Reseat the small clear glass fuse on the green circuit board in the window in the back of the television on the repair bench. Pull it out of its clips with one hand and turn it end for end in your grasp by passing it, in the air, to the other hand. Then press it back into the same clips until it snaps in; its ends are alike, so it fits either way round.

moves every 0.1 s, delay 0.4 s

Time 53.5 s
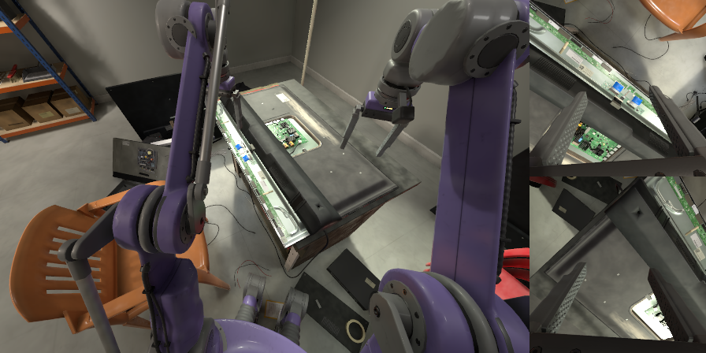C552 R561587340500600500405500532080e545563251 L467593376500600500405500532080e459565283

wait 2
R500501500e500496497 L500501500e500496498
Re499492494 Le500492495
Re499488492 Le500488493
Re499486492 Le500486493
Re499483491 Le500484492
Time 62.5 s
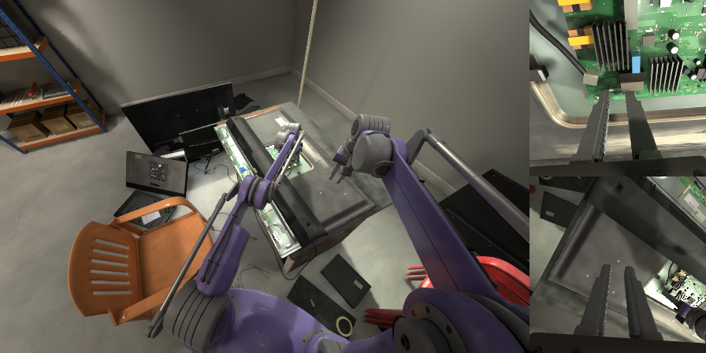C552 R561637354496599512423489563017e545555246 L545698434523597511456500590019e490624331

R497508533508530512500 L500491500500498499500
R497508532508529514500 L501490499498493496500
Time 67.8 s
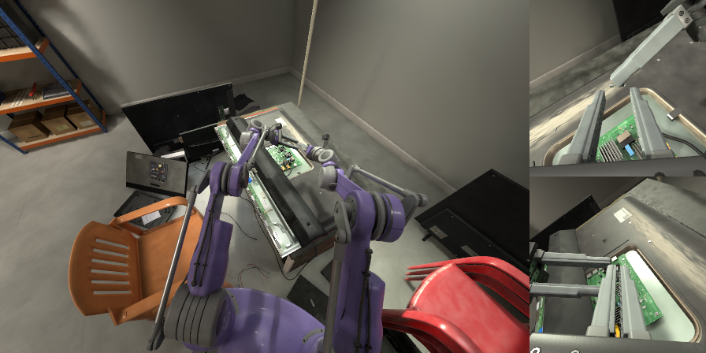C552 R546668432471544585586551503004e552588294 L538668432589545501494514401032e469608333

R494541502498476472500 L453477488
R496539501499479476500 L461480489
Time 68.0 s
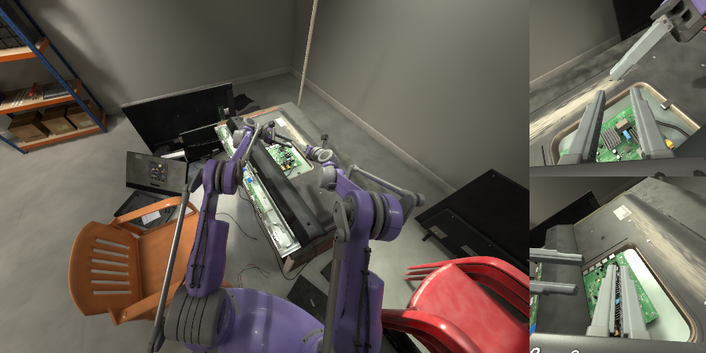C552 R546671433470547583590542509004e552590296 L528663431589545502495514401032e464603332

R497536501499485483500 L471484491
R498529500499491491500 L483490494
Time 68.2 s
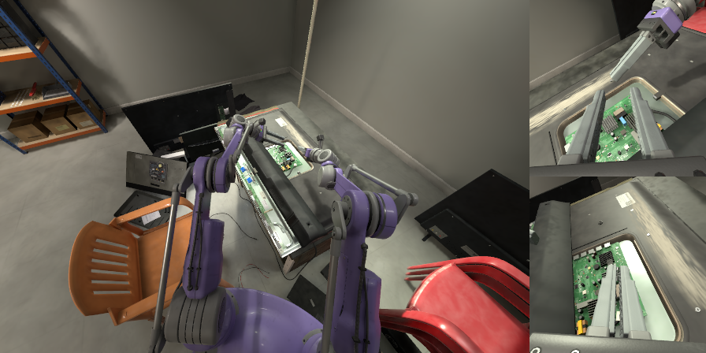C552 R545679434468554578594524522004e552595299 L517659429589545502495514401032e460598330

R499520500 L493496498
R500511500500499499500
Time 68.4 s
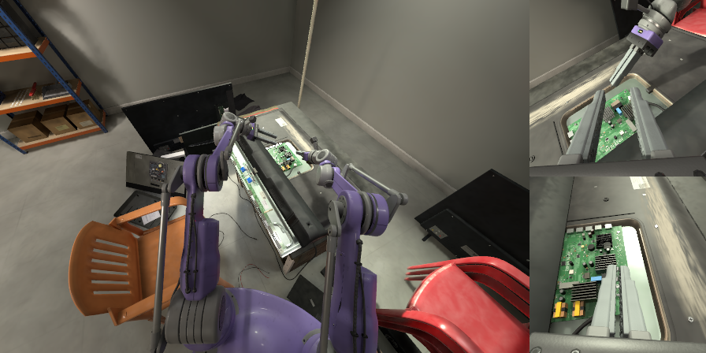C552 R544688434466561572593507537004e553600302 L508654426589545502495514401032e456594327

R500504500
hold
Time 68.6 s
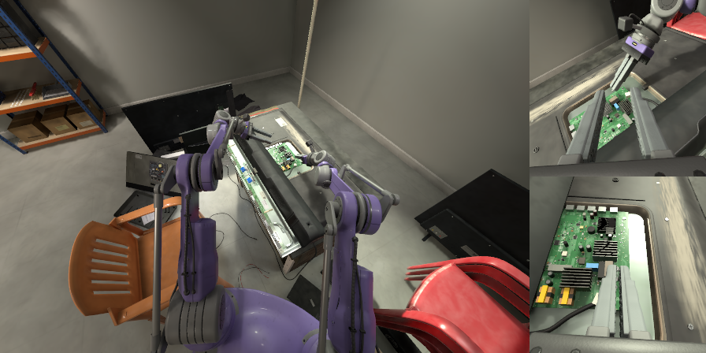C552 R543694434466564569590500544004e553605304 L504652425589545502495514401032e455592326

hold
R500502500
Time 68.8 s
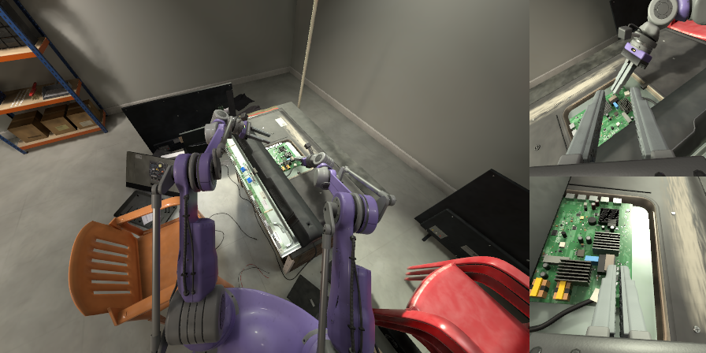C552 R543697434466564569589500545004e553606304 L504651425589545501495514401032e454592326

R500503500 L500500500
R500503500
R499502500
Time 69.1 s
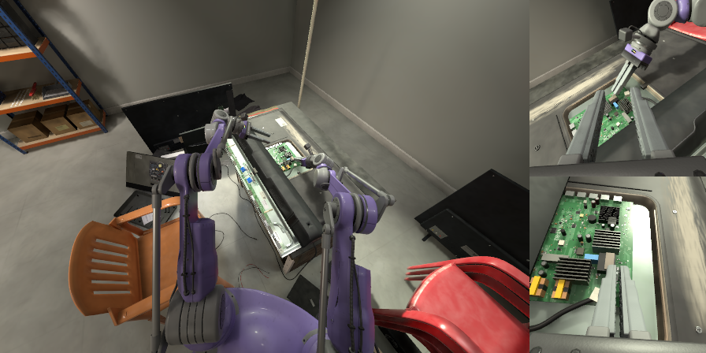C552 R543697434466564569589500545004e553606304 L504651425589545501494514401032e454592326

R499502499
R500502500
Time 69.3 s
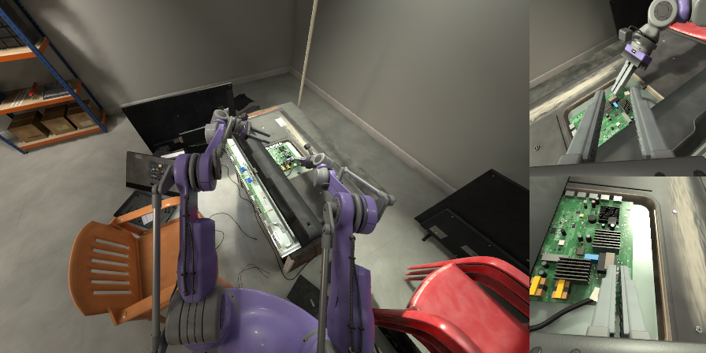C552 R543698434466564569589500545004e553607305 L504651425589545501494514401032e454592326

hold
hold
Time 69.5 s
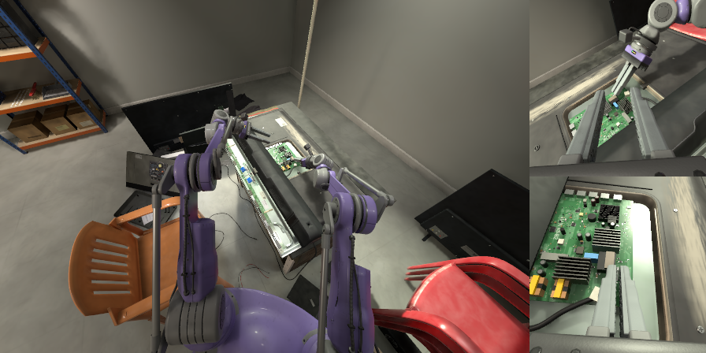C552 R543698434466564568589500545004e553607305 L504651425589545501494514401032e454592326

R500501500500500500510
R500501500500500500509
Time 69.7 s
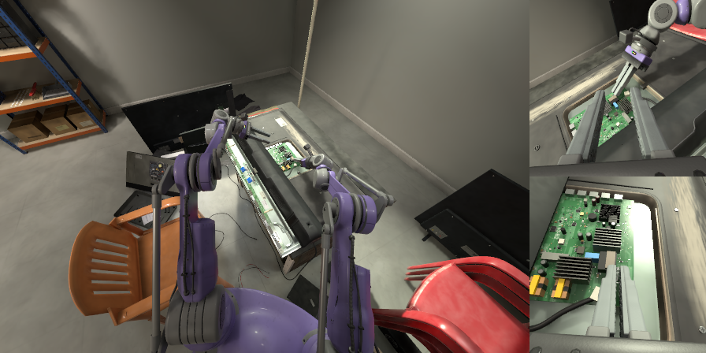C552 R543698434466564569589500545004e553607305 L504651425589545501494514401032e454592326

hold
hold
hold
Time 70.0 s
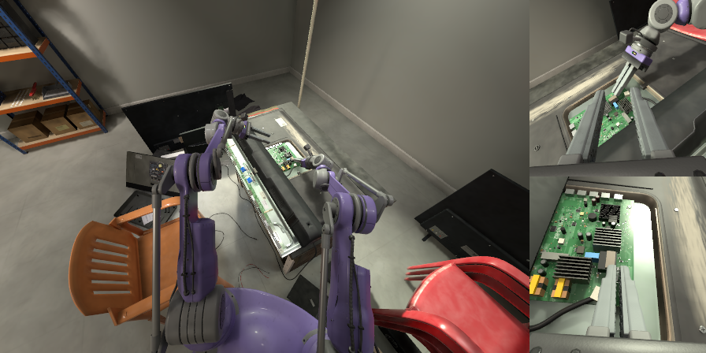C552 R543699434466564569589500545004e553607305 L504651425589545501494514401032e454592326

R500498501
R500496502
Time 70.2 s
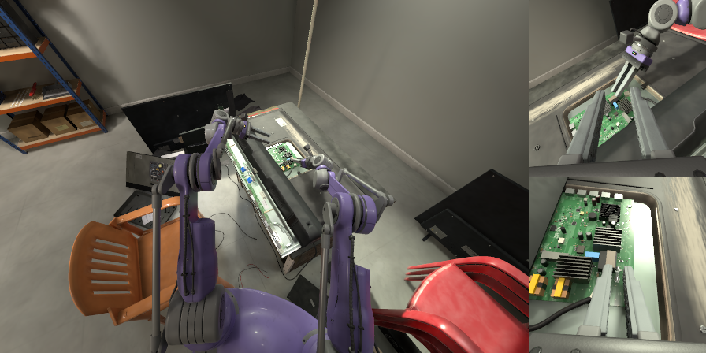C552 R543699434466564569589500545014e553607305 L504652425589545501494514401032e454592326

R500496502
R500498502
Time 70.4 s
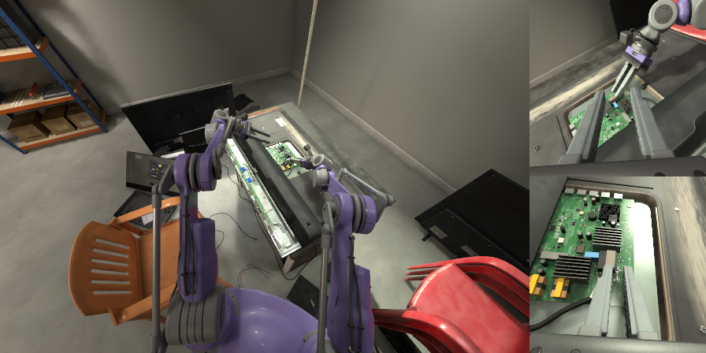C552 R543699434466564569589500545013e553607305 L504651425589545501494514401032e454592326

hold
hold
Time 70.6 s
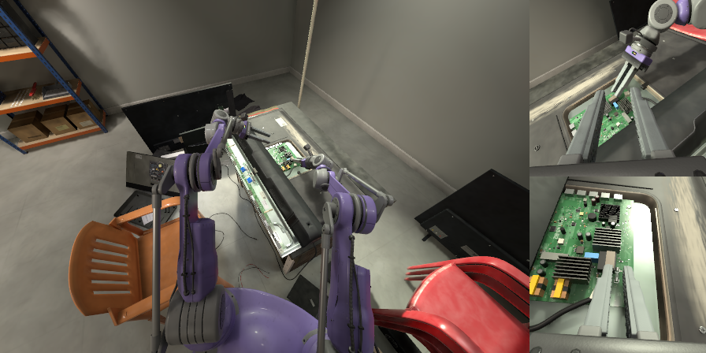C552 R543698434466564569589500545013e553607305 L504651425589545501494514401032e454592326

R501500500500500500487
hold
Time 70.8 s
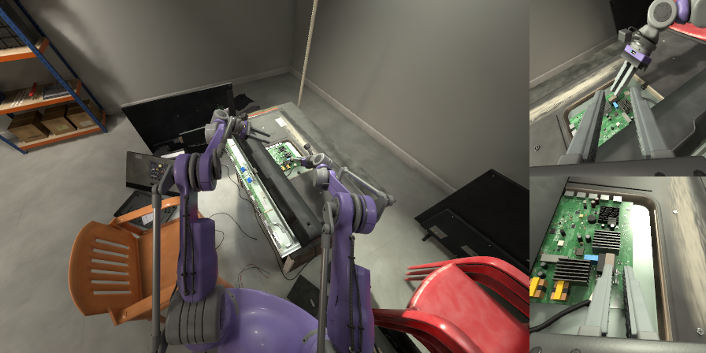C552 R543697434466564569589500545013e553607305 L504651425589545501494514401032e454592326

R500500500
hold
hold
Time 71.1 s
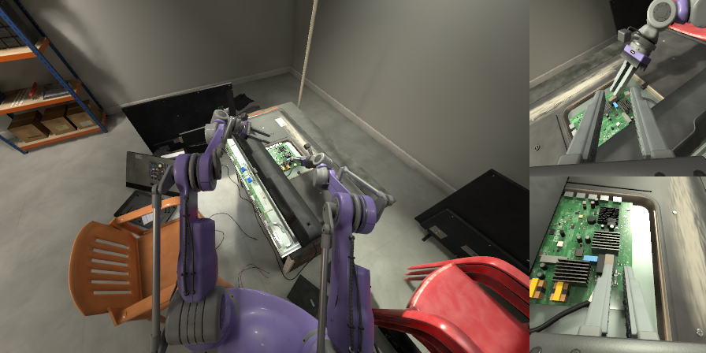C552 R543697435466564569589500545013e553607305 L504651425589545501494514401032e454592326

R500501500
R500503500
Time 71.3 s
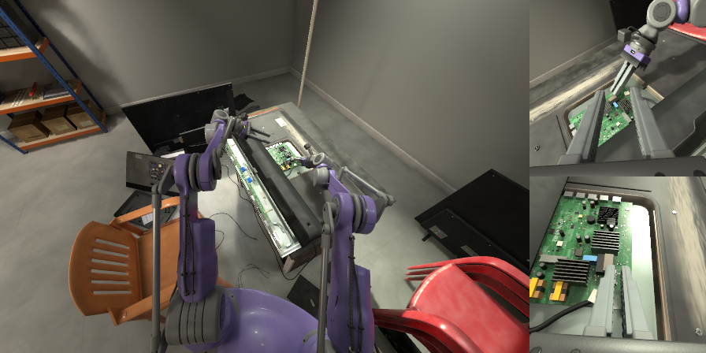C552 R543697435466564569589500545000e553607305 L504651425589545501494514401032e454592326

R500505500
R500507500
R500509500
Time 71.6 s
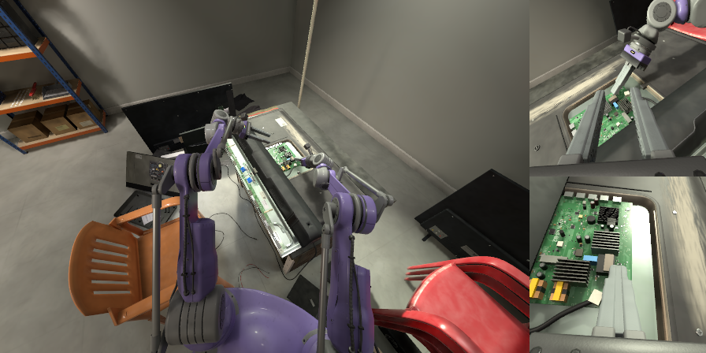C552 R543698435466564569589500545000e553607305 L504651425589545501494514401032e454592326

R500510501499500500500
R500511501
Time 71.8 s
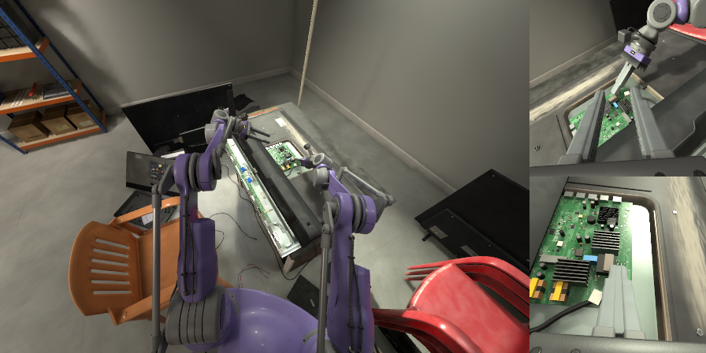C552 R543698435466564569589500545000e553608305 L504651425589545501494514401032e454592326

R500511501
R500512501
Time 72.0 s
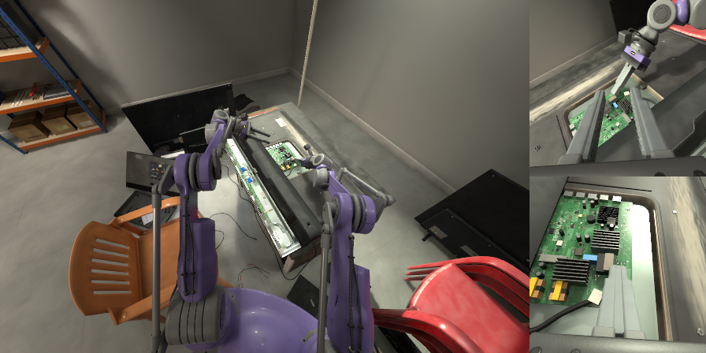C552 R543699435466563569590500545000e553608306 L504651425589545501494514401032e455592326

hold
hold
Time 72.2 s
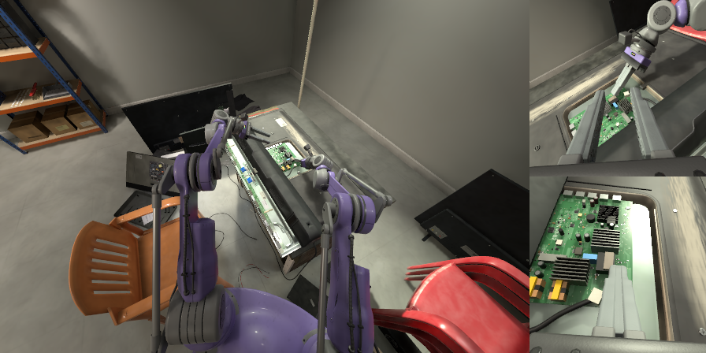C552 R543699435466563570590500544000e553609306 L504651425589545501494514401032e455592327

R500503501
R500493500497499498540
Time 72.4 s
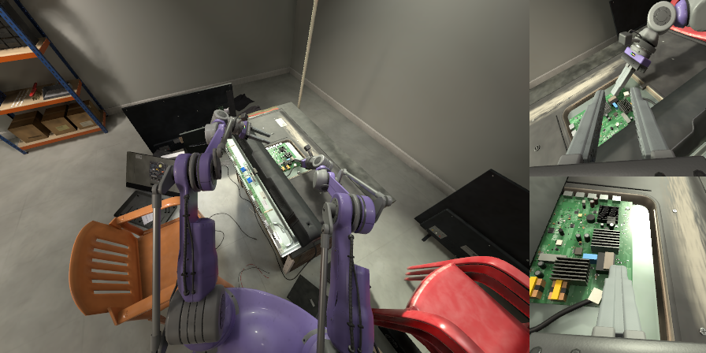C552 R543699435465562570590500544000e553609306 L504651425589545501494514401032e455592327

R502477496498500499540
R504462491499500500540
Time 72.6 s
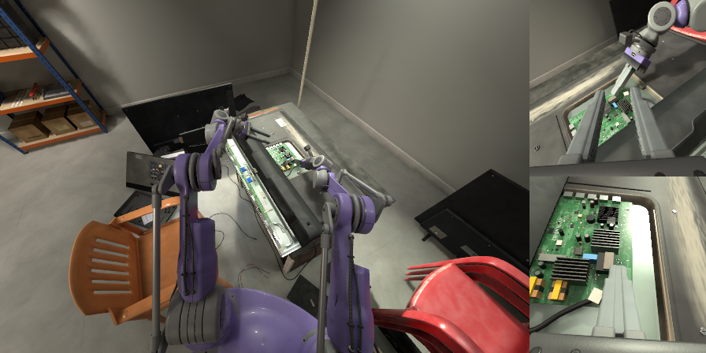C552 R543699435465562570590500544000e553609306 L504651425589545501494514401032e455592327

R507459486499500500540
R508463484499500500532
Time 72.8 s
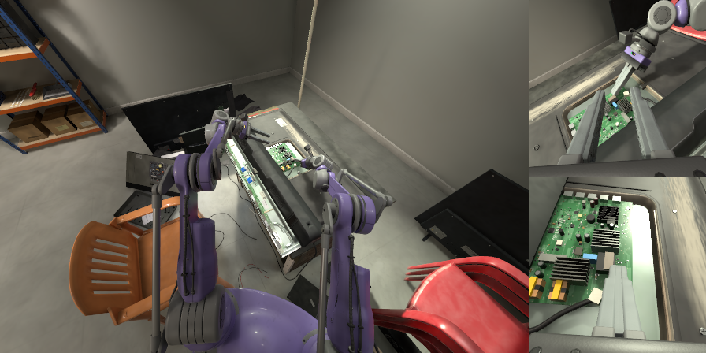C552 R543698434466563569589500545000e553608304 L504652424589545501494514401032e454592325

R508470486 L500501500
R506479488
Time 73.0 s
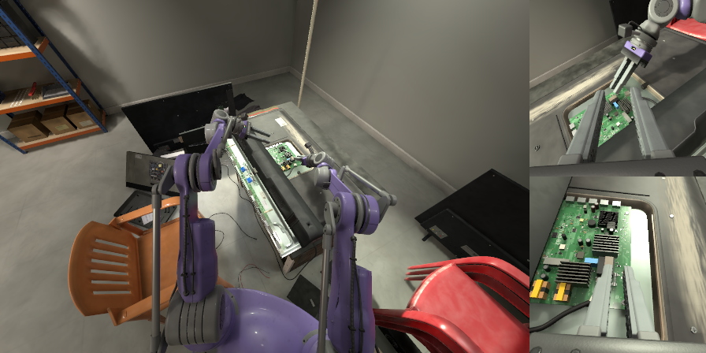C552 R544690433466564569590500545028e553601302 L504651425589545501494514401032e454592326

R503490493
hold
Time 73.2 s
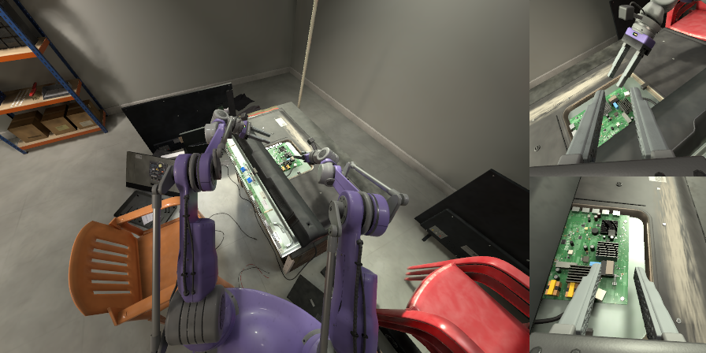C552 R546682429466564569590500544057e553594298 L504651425589545501494514401032e454592326

hold
hold
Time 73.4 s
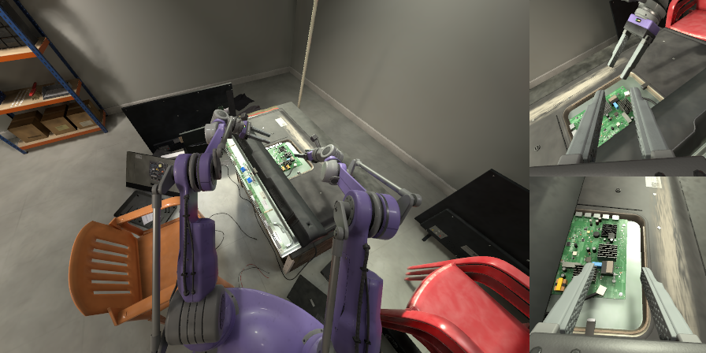C552 R547677427466564568590500544060e553590295 L504651425589545501494514401032e454592326

R500500500
hold
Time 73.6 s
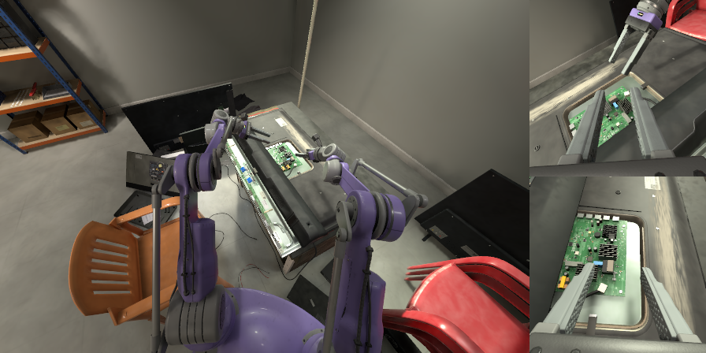C552 R547676426466564568590500544060e554589295 L504651425589545501494514401032e454592326

hold
hold
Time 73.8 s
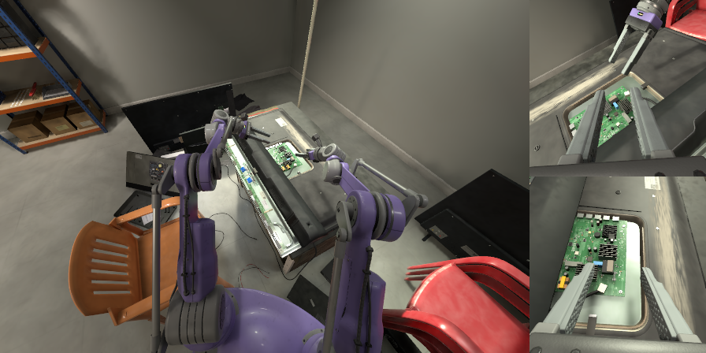C552 R547676426466564568590500544060e554589295 L504651425589545501494514401032e454592326

hold
hold
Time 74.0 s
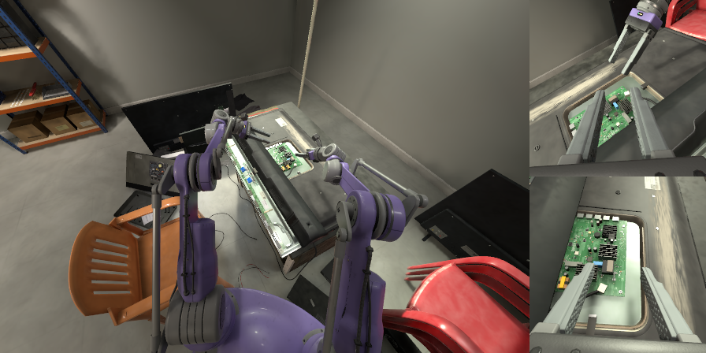C552 R547676426466564568590500545060e554589295 L504651425589545501494514401032e454592326

hold
hold
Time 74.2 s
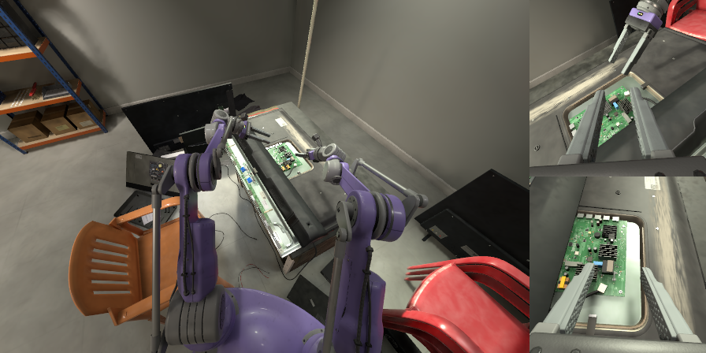C552 R547676426466564568590500545060e554589295 L504651425589545501494514401032e454592326

hold
hold
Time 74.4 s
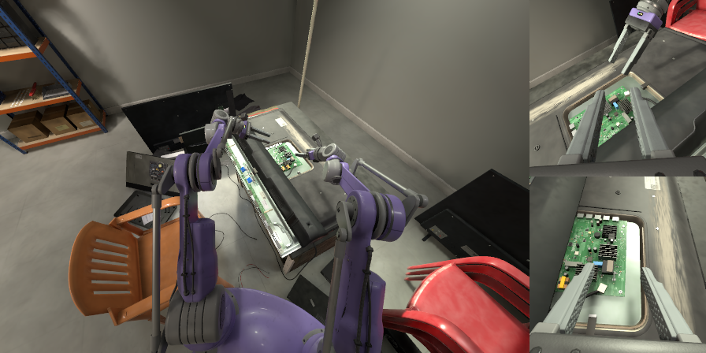C552 R547676426466564568590500545060e554589295 L504651425589545501494514401032e454592326

done
